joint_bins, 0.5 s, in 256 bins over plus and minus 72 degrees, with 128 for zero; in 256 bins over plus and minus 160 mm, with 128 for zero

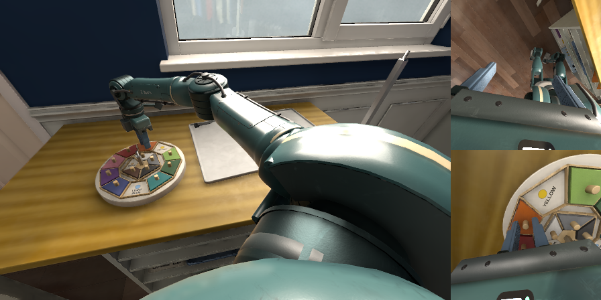R joints 91 25 -102 40 -81 84 110, 634 -287 48, 0 0 -100, -100 9 0, 24. L joints 12 140 24 100 -32 108 -154, 276 312 423, 0 0 -100, 0 -100 0, 110. Torso joints 373. Base. Head -52 40. Camera 82 -67 446, 47 -60 -64, -79 -61 0

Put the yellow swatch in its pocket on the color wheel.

135 136 129 139 128 133 131 57 128 128 128 128 128 128 128 255 128 128 128 128 128 128
